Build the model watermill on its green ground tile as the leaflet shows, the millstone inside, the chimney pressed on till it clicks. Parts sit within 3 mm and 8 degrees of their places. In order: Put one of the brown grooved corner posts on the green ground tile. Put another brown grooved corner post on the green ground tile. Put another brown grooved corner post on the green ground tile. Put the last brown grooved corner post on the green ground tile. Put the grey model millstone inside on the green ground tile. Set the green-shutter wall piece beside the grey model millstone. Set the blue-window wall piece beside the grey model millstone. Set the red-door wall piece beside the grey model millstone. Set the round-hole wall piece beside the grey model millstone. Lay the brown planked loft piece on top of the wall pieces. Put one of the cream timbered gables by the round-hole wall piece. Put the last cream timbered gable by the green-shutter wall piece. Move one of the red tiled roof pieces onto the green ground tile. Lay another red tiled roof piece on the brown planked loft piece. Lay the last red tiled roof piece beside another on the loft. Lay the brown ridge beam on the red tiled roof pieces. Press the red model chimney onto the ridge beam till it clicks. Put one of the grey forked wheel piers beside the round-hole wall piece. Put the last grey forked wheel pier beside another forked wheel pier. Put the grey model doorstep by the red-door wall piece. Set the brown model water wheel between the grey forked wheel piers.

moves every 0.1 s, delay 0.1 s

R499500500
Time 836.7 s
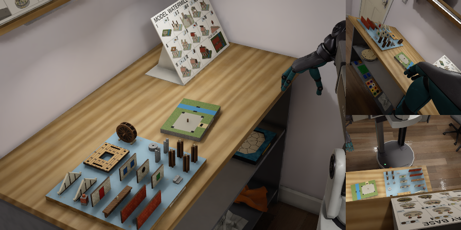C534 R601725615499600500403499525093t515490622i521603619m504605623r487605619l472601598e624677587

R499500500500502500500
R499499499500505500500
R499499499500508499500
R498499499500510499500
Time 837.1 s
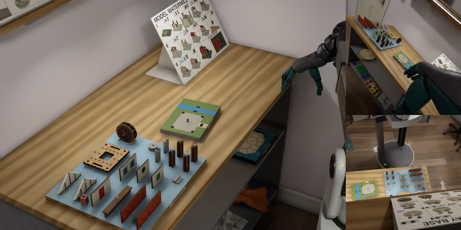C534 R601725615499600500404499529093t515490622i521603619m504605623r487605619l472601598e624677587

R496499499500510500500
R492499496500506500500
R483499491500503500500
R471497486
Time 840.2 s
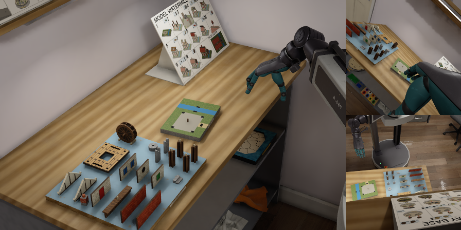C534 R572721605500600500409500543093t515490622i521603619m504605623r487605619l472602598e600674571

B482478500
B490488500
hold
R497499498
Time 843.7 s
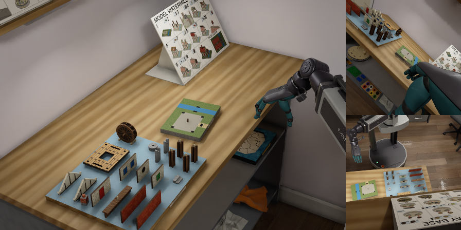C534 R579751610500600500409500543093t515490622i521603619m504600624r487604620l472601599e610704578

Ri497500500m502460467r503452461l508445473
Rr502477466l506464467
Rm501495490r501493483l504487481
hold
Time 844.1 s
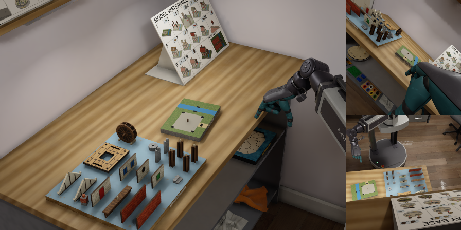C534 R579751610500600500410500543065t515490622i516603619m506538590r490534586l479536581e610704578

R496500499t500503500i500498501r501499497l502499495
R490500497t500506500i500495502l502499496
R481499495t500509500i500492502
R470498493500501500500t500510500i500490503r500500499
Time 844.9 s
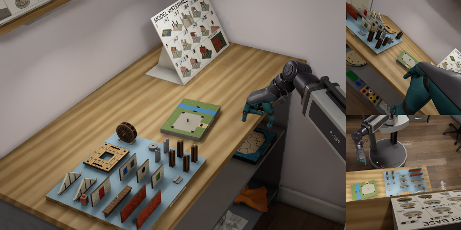C534 R563750606501600499410501544042t515505622i516590622m506537587r491532579l482532571e597703574

R450496482t500506500i499490501
R451496480500501501500t500505500i500489500
R452497478500502500500t500504500i500489500
R453497476t500505500i500492500
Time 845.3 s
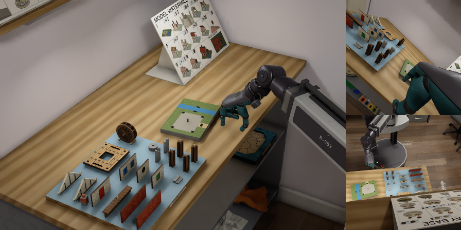C534 R542748599500600500411500546028t515515622i515579623m506536587r491532579l482532571e580702568

R454496474500501501500t500506500
R457496470500501501500t500507500i500496500
R459497468500502501500t500507500
R462498468t500502499i501492499r500500499l501500499
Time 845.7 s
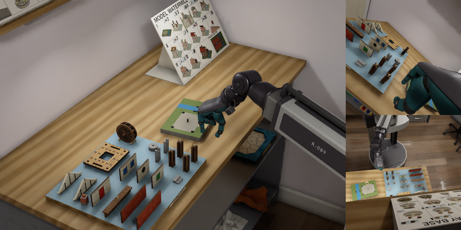C534 R525746589501600500412501548019t515520622i515571623m506536587r491532579l482532571e564700559

R465499471500501501500i500499500l501500500
R473501477t500502500
R481503484t500508498i500494499m500499499r500499499l500500499
R490505492t501517496i502484497m500498496r500499496l501499497
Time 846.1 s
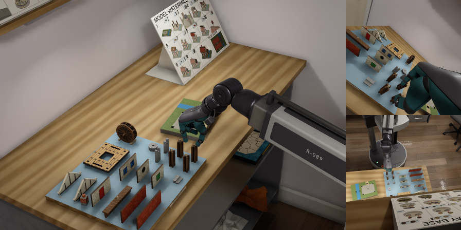C534 R509746575500600500413500550013t515524622i515568623m506536587r492532578l482532571e553700549

R495507497t500500501i500502500m499500500r499500500l500501500
R499506500t500495502m500501501r500500501l500501501
R499503501500501500500l500501502
hold
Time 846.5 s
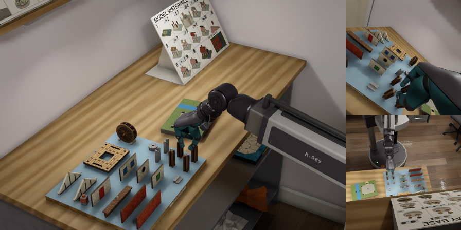C534 R506748573500600500413500550005t515530621i516564622m506536586r491531577l481532570e551702547

hold
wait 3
R500506499
R501512497499501500500
R501518497
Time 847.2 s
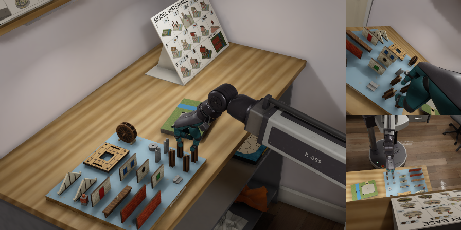C534 R506749573500600500414500551011t515527622i515569623m506537587r492531578l482532570e551703547

R500520499
R499517500
R500513500
R500507500
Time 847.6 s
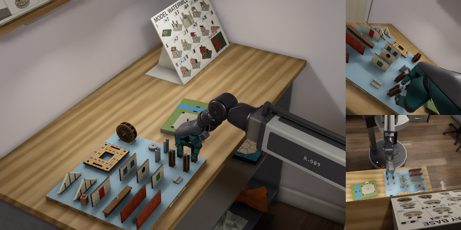C534 R507756572500600499414500551011t515527622i515569623m506537587r492531578l482532570e551709546

hold
R499501500
Rt500503500
Rt500506500i500497500
Rt500506500
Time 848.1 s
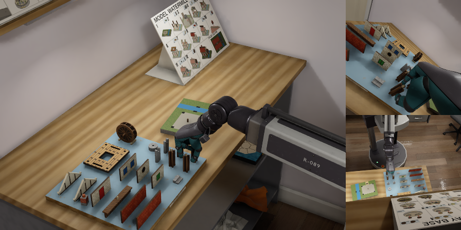C534 R507758572500600499414500551010t515528622i515569623m506537587r492531578l482532570e551710546

Rt500505500i500497500
Rt500505500i501496500
Rt500504500i501495499
Rt500504500i501495499
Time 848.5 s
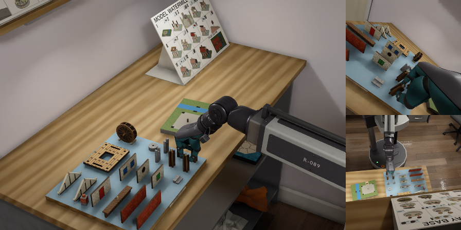C534 R507758572500600499414500551001t515534622i516564623m506537587r492531578l482532570e551710546

Rt500501499i500499500
Rt500508497i500494499m500499499r500500498l501500499
Rt501514494i501486497m500498496r500499496l501499496
R499499501t502517493i503482495l502499496
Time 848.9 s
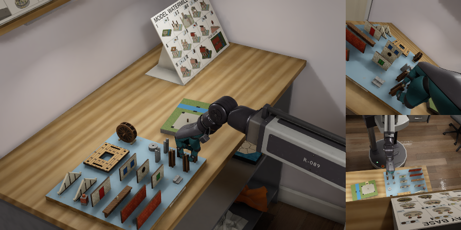C534 R507758572500600499414500551000t515536622i516563622m506536586r492531578l482532570e551710546

R499495501m500498496r500499496l502499496
R499490500t502519493i503482495m500498496r500499496l502500496
R500487500m500498496r500499496l501499496
R500487501m500499496r500499496l501499496
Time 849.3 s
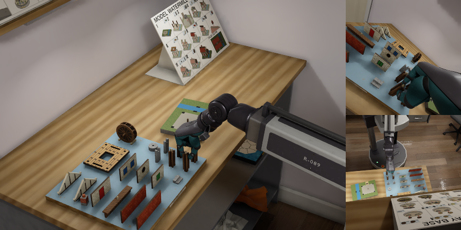C534 R507755572500600499414500551000t515536622i516561622m507534581r492530573l483531564e551709546

R499491501t503519492m500499496r500499496l500499496
R499494500i502484495m500499496r500499496
R499496500m500499496r500499496l500500497
Rm500499496r500499496
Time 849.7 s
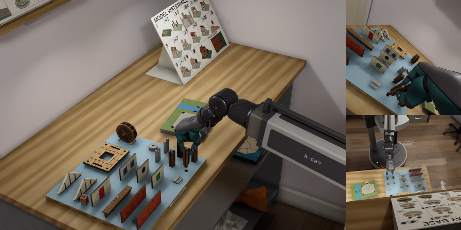C534 R507752572500600499414500551000t515535622i516560622m507532576r492529569l483530560e551705546

R499499501
Ri502485496m500500497r500500497l500501499
hold
hold
Rm500501498r500501498l501500500
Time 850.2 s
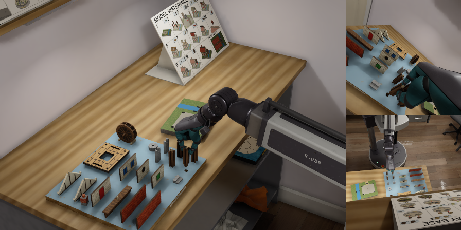C534 R507751572500600499414500551000t515535622i516560622m507532571r492528565l483531557e551705546

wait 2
R499492500
R499483501
R500474503
R500470506
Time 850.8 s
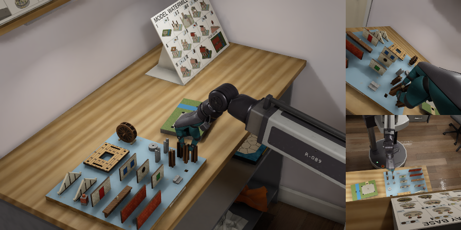C534 R507748572500600499414500551000t515535622i516560622m507533570r492529565l483531556e551702546

R501474513
R501481521500499500500
R503491532499498500500
R504500541
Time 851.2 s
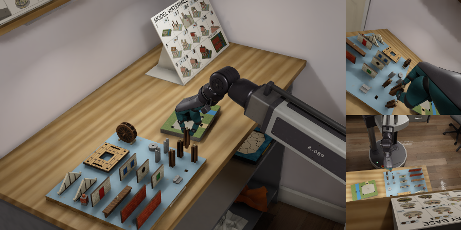C534 R507737577500600499414500551000t515535622i516560622m507533570r492529565l483531556e551693551

R503507548500498499500
R500510551500498499500
R496512552500498499500
R492513552500498500500t504520491r499500498
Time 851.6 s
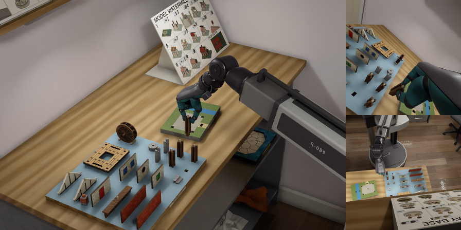C534 R509739599501600498412502548000t515535622i516560622m507533570r492529565l483531556e550694569

R486513552500498500500
R481512550500498500500
R478512546
R477512543501498500500
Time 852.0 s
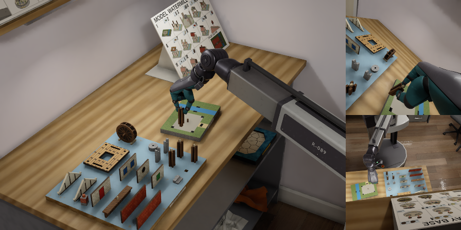C534 R503744620501600497411503545000t516535622i516560622m507533570r492529564l483531556e544697591

R480512535
R485511525500499500500
R491509513
R496508505501500500500
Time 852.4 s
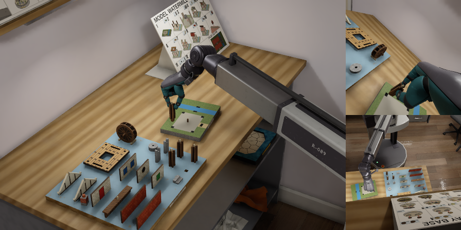C534 R496749634502600497410503543000t517535622i516560622m507533570r492529564l483531556e536701606

R498506501
R499504500
hold
Rt501520492
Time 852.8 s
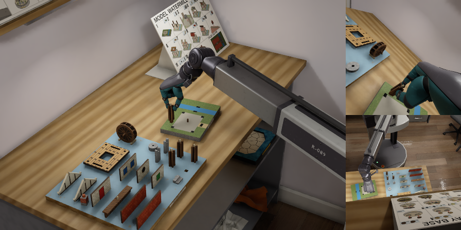C534 R495751635502600498410503543000t517535622i516560622m507533570r492529564l483531556e535703607

hold
hold
hold
hold
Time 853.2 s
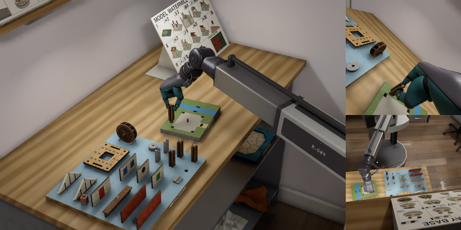C534 R495751635502600498410502543000t516535622i516560622m507533570r492529564l483531556e535704607

hold
R500501499
R500502497499499500500
R500503497499498500500
R500503497499498500500
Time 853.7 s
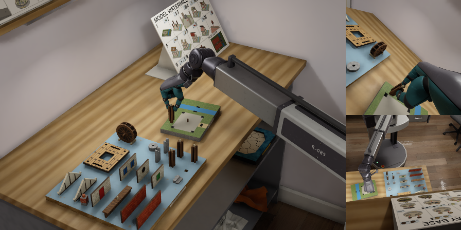C534 R495752634502600497410503543000t516535622i516560622m507533570r492529564l483531556e535704607

R501503497499498501500
R501503497499498501500
R501503497500498500500
R500503496500498500500
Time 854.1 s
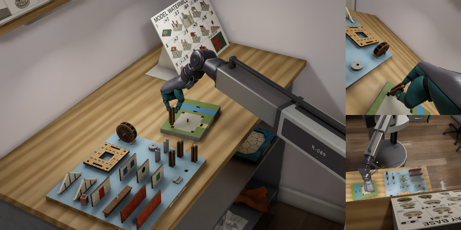C534 R496753633501600496408502540000t516535622i516560622m507533570r492529564l483531556e536705607

R500503497
R500503499
R500503500
R500503500
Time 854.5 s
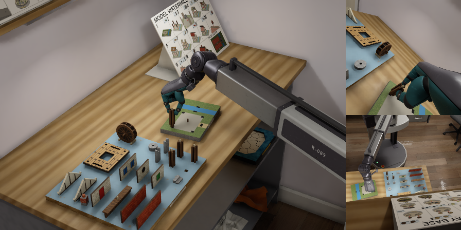C534 R496754632501600496408502538000t516535622i516560622m507533570r492529564l483531556e537706606

R499504500
R499500500
hold
hold
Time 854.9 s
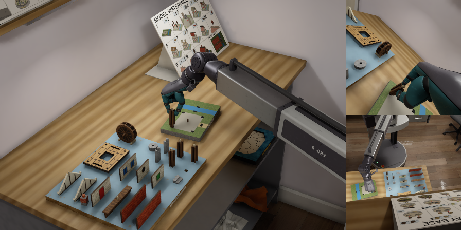C534 R496755632501600496408502538000t516535622i516560622m507533570r492529564l483531556e537707607

hold
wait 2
R500498500
R500497500
R500497500t501521491
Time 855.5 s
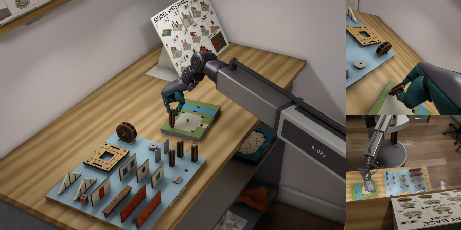C534 R496755632501600496408502538000t516535622i516560622m507533570r492529564l483531556e537706607

hold
hold
hold
hold
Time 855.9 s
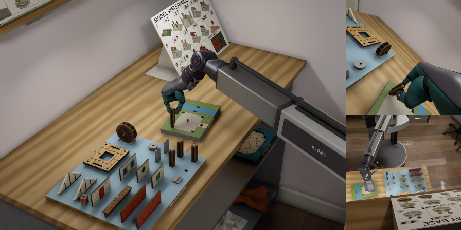C534 R496754632501600496408502538000t515535622i516560622m507533570r492529564l483531556e537706607

hold
hold
R499500499499502500500
R499501499499506499500
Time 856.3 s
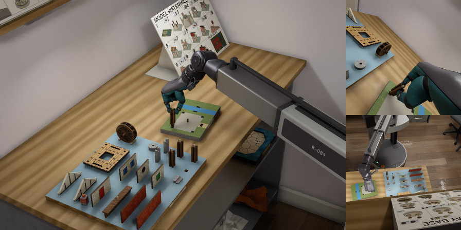C534 R496754632501600496408502539000t514535622i516560622m507533570r492529564l483531556e537706607

R499501499499507499500
R499502499
R499503499t504521491
R499503500
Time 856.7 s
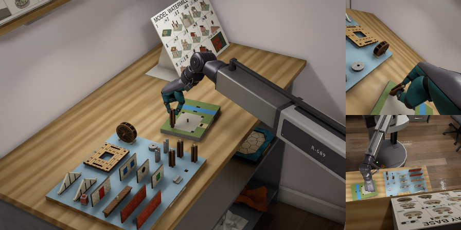C534 R496754632501600495411504545000t514535622i516560622m507533570r492529564l483531556e536706605

R499504500
R499505500
R499506500
R499506500
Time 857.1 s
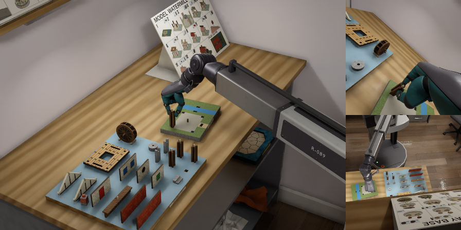C534 R496756632501600495411504545000t515535622i516560622m507533570r492529564l483531556e536707605

R500504499
hold
R499500500
hold
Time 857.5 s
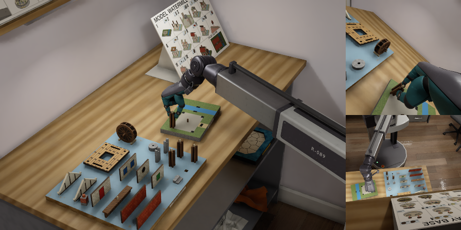C534 R496757632501600495411503545000t515535622i516561622m507533570r492529564l483531556e536709605

hold
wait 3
Rt502513496i502491498r500500499
Rt500502500i500498500r500500499l500500501
Rt500499500i500501500r499500500l499500500
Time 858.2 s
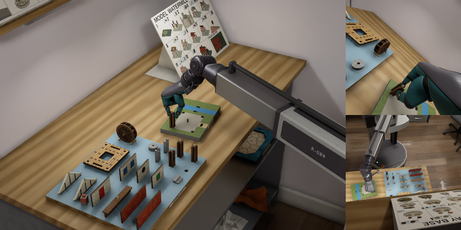C534 R496757632501600495411504545000t515535622i516561622m507533570r492529564l483531556e536709605

Rr499500500l501500500
Rt500500499i500501500r500500499l501500500
Rt500499499i500501500r501500500l501500500
Rt500496499i499504500
Rt500494500i499506501m500502505r500501505l500500506
Rt500495500i499504500m500501510l500499507
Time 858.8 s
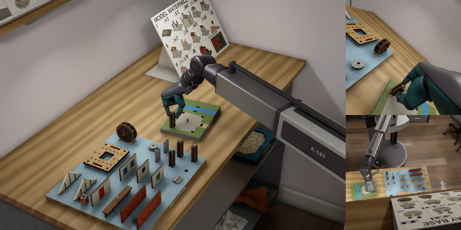C534 R496757632501600495411504545001t515532622i516563622m507533570r492528565l483531556e536709605

Rt500498500i500502500m500500510l499501507
Rm500502509r499502508l500500504
Rl500500505
Rm500502504r499502506l500501507
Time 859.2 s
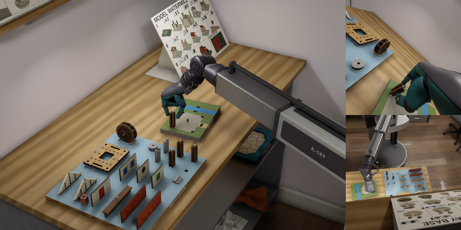C534 R496757632501600495411504545007t515528622i515567623m507534581r492530571l482531563e536709605

Rm500501503r500501503l500502506
Rl500501502
R500497500m499501502l500501502
R500490500
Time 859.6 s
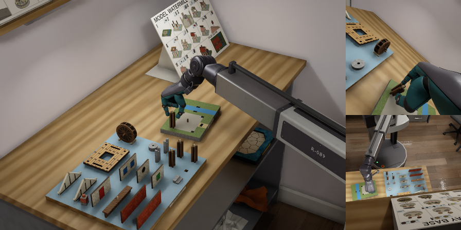C534 R496757632501600495411504545008t515528622i515567623m507536585r491532578l482532569e536709605

R500484499
R499481499m500500501
R500481496t500499500i500501500
R504485488500501500500
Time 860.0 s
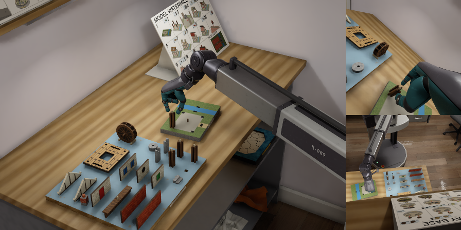C534 R496752632501600495411503545009t515528622i515567623m506537586r491532578l482532570e536704605

R508491478
R512495467501501500500
R514497459501501500500
R516499453501501500500
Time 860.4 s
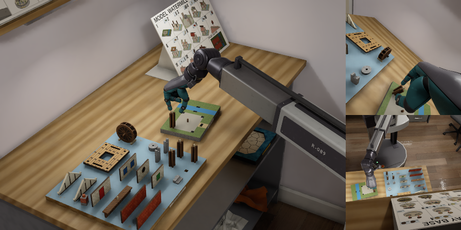C534 R499747623501600495411503546010t515527622i515568623m506537587r491532578l482532570e540700596

R517500451501501500500
R518500451501501500500
R517501453501502500500
R516502455501501500500
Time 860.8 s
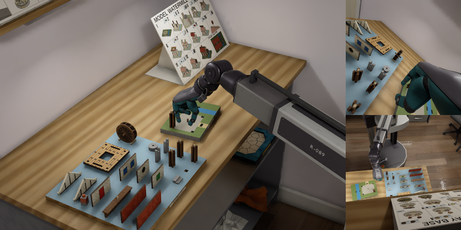C534 R507747603500600498412501548010t515527622i515568623m506537587r491532578l482532570e548700576

R514502460501501500500
R511503469
R507505480
R502507490
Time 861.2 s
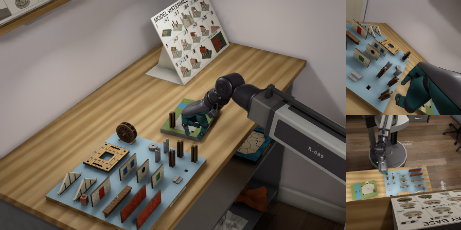C534 R513748587499600500413500549010t515527622i515568623m506537587r491532578l482532570e556702559

R500507497
R499505500
R499503501
hold
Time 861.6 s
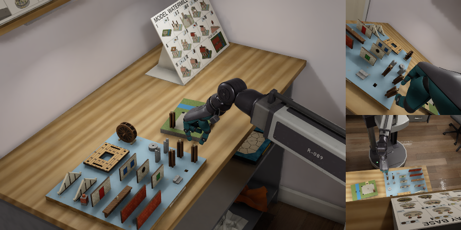C534 R514750584500600499413500549010t515527622i515568623m506537587r491532578l482532570e557704556

hold
hold
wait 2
R499508501500501500500
R499516501500502500500
